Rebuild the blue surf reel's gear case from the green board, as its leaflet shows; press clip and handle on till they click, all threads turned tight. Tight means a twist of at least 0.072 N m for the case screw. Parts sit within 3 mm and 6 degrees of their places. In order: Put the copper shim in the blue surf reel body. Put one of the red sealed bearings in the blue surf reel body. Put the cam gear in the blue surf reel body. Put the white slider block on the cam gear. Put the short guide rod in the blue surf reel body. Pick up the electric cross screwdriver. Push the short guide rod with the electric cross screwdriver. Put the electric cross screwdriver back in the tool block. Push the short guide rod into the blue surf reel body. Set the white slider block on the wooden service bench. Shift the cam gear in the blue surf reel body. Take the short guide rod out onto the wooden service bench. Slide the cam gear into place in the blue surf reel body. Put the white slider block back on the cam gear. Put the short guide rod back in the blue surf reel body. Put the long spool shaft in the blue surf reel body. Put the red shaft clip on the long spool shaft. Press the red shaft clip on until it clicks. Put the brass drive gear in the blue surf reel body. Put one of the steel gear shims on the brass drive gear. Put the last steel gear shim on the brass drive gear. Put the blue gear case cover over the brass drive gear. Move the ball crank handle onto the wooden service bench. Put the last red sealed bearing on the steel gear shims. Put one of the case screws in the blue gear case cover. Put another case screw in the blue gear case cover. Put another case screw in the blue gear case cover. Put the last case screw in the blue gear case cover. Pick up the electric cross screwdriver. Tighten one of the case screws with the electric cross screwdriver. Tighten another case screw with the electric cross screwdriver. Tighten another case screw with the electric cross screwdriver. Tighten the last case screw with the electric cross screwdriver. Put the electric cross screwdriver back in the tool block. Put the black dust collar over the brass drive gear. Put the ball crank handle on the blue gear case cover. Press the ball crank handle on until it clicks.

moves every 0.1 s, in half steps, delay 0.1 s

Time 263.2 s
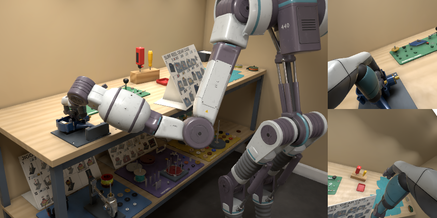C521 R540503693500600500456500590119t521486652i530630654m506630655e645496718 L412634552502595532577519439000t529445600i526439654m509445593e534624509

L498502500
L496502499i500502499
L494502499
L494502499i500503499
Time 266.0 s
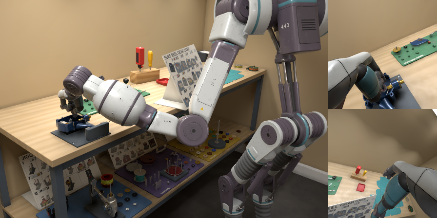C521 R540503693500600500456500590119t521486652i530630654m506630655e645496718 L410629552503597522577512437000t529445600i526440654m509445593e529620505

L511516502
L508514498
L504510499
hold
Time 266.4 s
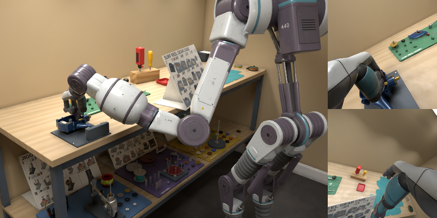C521 R540503693500600500456500590119t521486652i530630654m506630655e645496718 L412632552504599514577506436000t529445600i526440654m509445593e530620503

L500502500
hold
hold
hold
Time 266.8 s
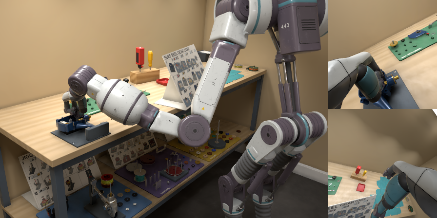C521 R540503693500600500456500590119t521486652i530630654m506630655e645496718 L413633552504599514577506436000t529445600i526440654m509445593e530620503

L502502500498500498500
L504506499
L502506500
L502506500e503504507
hold
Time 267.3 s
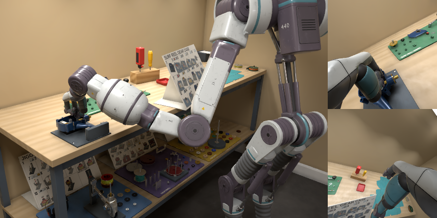C521 R540503693500600500456500590119t521486652i530630654m506630655e645496718 L413633552505599513577505436000t529445600i526440654m509445593e530620503

Li500502499
hold
Li501503499
Li500499500
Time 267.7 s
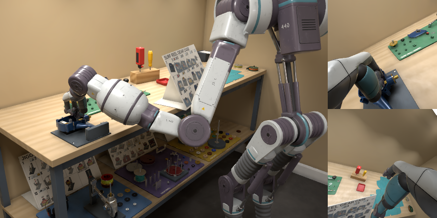C521 R540503693500600500456500590119t521486652i530630654m506630655e645496718 L413633552505599514577505436000t529445600i526440654m509445593e530620504

L502508498
L500510498502502500500i500501500
Li499498501
L496504499i500499500
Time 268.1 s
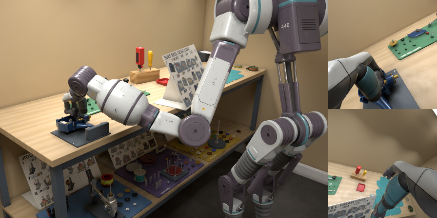C521 R540503693500600500456500590119t521486652i530630654m506630655e645496718 L413634552505599514576505436000t529445600i526439654m509445593e531621504

L495504497i500503499
L495504497
Li500501500
L498502498i500503499
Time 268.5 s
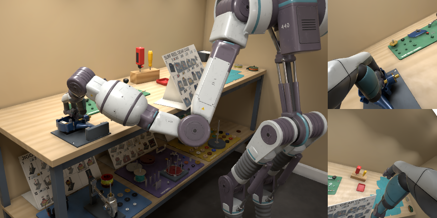C521 R540503693500600500456500590119t521486652i530630654m506630655e645496718 L412634551505599514576506436000t529445600i526440654m509445593e530620504

hold
hold
L500496500
L500492500
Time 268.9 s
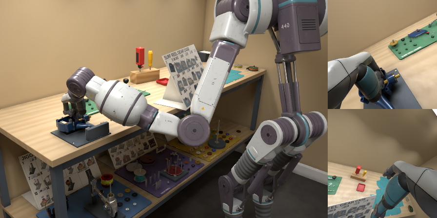C521 R540503693500600500456500590119t521486652i530630654m506630655e645496718 L412634551505599514576506436000t529445600i526441654m509445593e530620504

L502494502
L503496506i500501500
L505500505i500499500
L505502503
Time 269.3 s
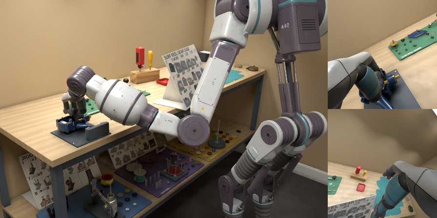C521 R540503693500600500456500590119t521486652i530630654m506630655e645496718 L412633552505599514576505436000t529445600i526440654m509445593e530620504

L502506500
L500506500
L502506500
hold
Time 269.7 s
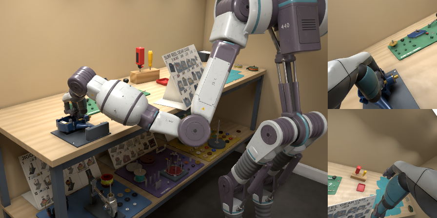C521 R540503693500600500456500590119t521486652i530630654m506630655e645496718 L413634552505599514576506436000t529446600i526440654m509445593e530620504

hold
L500504500
Li500499500
hold
L498502498
L496502499
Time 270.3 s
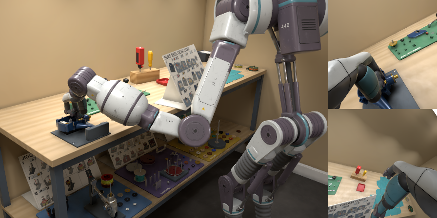C521 R540503693500600500456500590119t521486652i530630654m506630655e645496718 L413634552505599514576506436000t529446600i526440654m509445593e531621504

L496504499i499498501
L496502499
L495502497
Li499500500
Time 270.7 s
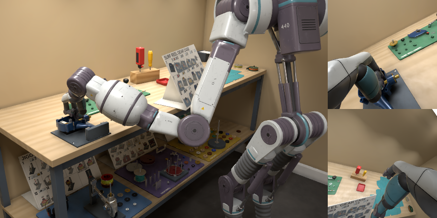C521 R540503693500600500456500590119t521486652i530630654m506630655e645496718 L412634552505599514576505436000t529446600i526440654m509445593e530620504

hold
L500500500i500501500
hold
hold
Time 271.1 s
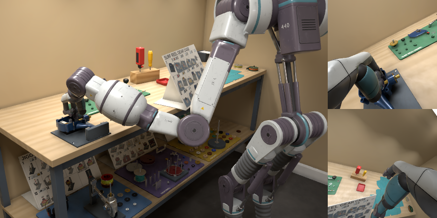C521 R540503693500600500456500590119t521486652i530630654m506630655e645496718 L412634552505599514576506436000t529445600i526439654m509445593e530620504

L500494500
L498486500500498498500i500502499
L496478499506498499500
L493474497513500502500i500500501
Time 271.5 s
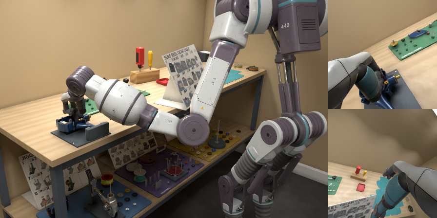C521 R540503693500600500456500590119t521486652i530630654m506630655e645496718 L411633552505599514577505436000t529445600i526440654m509445593e529620504

L491476496515500501500i500500501
L487478494515500501500
L489486496i500501500
L496494499504500499500
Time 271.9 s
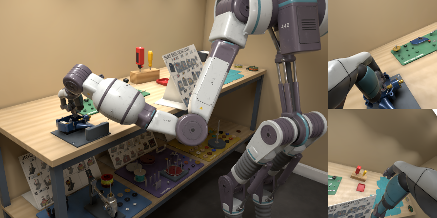C521 R540503693500600500456500590119t521486652i530630654m506630655e645496718 L409627551504597524577512437000t529445600i526441653m509445593e527620505

hold
hold
hold
L505510507486500501500
